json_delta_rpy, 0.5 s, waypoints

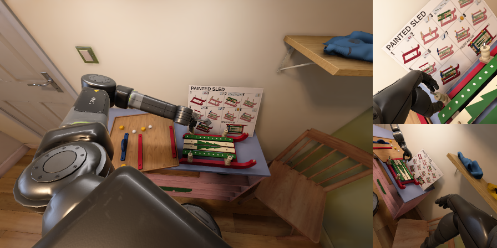R 472 -400 409, 0 0 -100, 57 82 0, 96, tips 15 -12 123, 21 106 124, 4 106 125, -13 107 122, -28 104 102. L 451 272 111, 2 0 -100, -96 -29 -2, 28, tips 15 -25 124, 23 -68 125, 6 -69 126, -10 -40 63, -21 -40 58. Base. Head 34 49. Camera 58 43 659, 54 37 -75, 57 -82 0

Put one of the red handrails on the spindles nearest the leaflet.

{"right": {"position": {"x": -0.7, "y": 0.8, "z": 0.5}}, "left": {"position": {"x": -9.7, "y": 64.1, "z": -9.1}, "rotation": {"roll": -0.1, "pitch": 0.8, "yaw": -27.6}, "thumb": {"thumb_x": -0.7, "thumb_y": 0.3, "thumb_z": 0.1}, "index": {"index_x": 0.0, "index_y": 0.3, "index_z": 0.0}, "middle": {"middle_x": 0.0, "middle_y": -0.7, "middle_z": 0.0}, "ring": {"ring_x": 0.0, "ring_y": 0.0, "ring_z": 1.9}, "little": {"little_x": -0.1, "little_y": 0.5, "little_z": 1.1}}, "base": {"forward": 0.1, "left": 0.0, "turn_left": 0.0}, "head": {"pan": -0.1, "tilt": 0.0}}
